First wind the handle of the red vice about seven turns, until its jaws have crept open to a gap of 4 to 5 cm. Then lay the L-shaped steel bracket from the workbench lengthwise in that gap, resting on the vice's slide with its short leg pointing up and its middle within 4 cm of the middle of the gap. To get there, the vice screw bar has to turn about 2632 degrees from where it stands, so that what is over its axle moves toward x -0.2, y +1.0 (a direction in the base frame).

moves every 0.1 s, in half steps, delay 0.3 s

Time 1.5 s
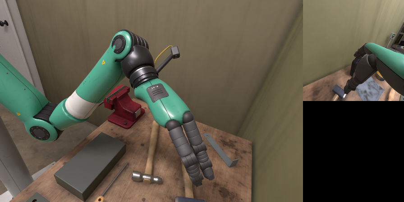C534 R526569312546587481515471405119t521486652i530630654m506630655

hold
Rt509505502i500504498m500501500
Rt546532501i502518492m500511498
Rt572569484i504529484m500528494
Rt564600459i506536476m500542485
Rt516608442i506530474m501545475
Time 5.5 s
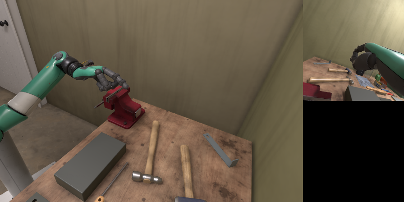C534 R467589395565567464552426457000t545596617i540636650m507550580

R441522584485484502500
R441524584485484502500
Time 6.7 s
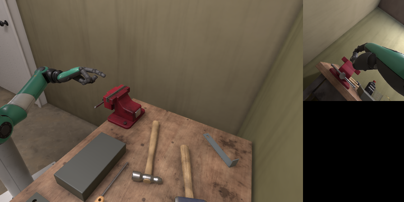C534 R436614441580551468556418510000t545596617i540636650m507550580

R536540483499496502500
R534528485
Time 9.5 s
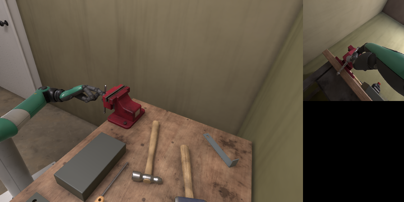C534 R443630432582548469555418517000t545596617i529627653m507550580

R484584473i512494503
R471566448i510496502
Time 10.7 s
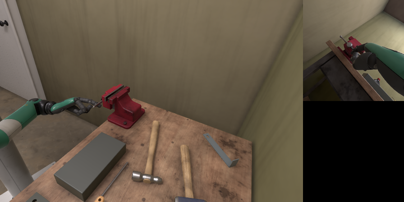C534 R433635418582550470556420520000t545596617i546623653m507550580

R544516578i499520496
R539548568i500523495
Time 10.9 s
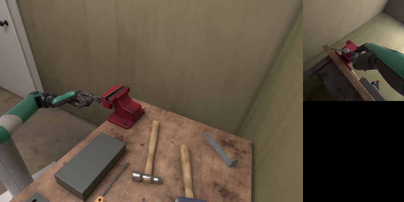C534 R436629423582549470556419520000t545596617i538613655m507550580

R526570552i508519495
R510586519i510509497
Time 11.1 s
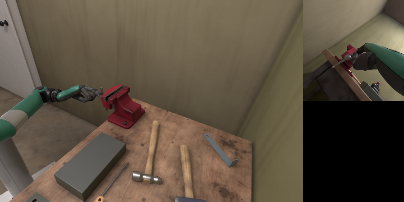C534 R440629431582548469555418517000t545596617i530615655m507550580

R495590488i512501500
R479578460i511498501
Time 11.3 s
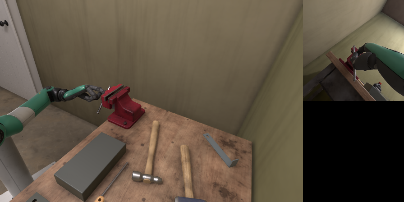C534 R443634437583547469554417516000t545596617i527636649m507550580

R469558438i509495503
R462526425i505492504
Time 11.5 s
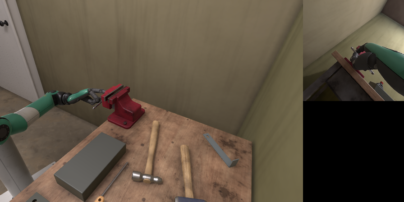C534 R443643438583547470553417516000t545596617i532650643m507550580

R459494419i501488506
R464460429i497486507
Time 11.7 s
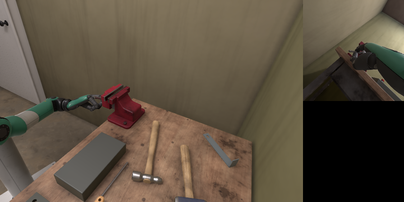C534 R441650433583548470554417517000t545596617i541653641m507550580

R472436444i492486508
R485430466i488484508
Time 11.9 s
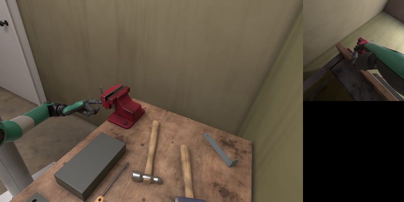C534 R436652426582549470555419519000t545596617i550652641m507550580

R496436486i488490505
R503460497i490494502
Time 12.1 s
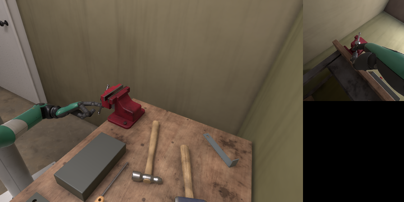C534 R433646420582549470556420520000t545596617i553642645m507550580

Ri494497501
Ri494498501
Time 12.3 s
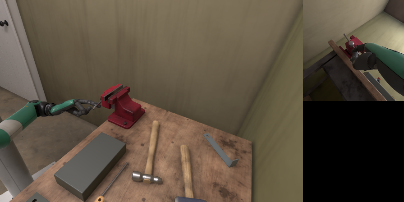C534 R431639417582549470556420520000t545596617i546630651m507550580

Ri496504499
R500496503i500508498
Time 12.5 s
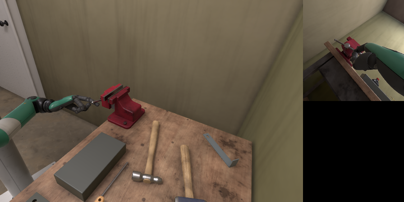C534 R432636417582549470556419519000t545596617i540626653m507550580

R505478512i503509497
R512458526i504510497
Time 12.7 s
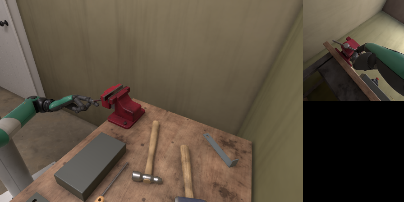C534 R432636417582549470556419518000t545596617i537625653m507550580

R523452549i505512496
R533462569i505512495
